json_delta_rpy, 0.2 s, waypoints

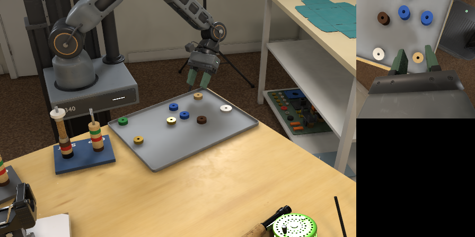R 257 391 68, 39 -52 -76, -80 -60 0, 42. Base. Camera 1396 -92 729, -79 28 -55, 36 93 -4

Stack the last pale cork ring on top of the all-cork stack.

{"arm": {"position": {"x": 0.0, "y": 0.1, "z": -17.1}}}
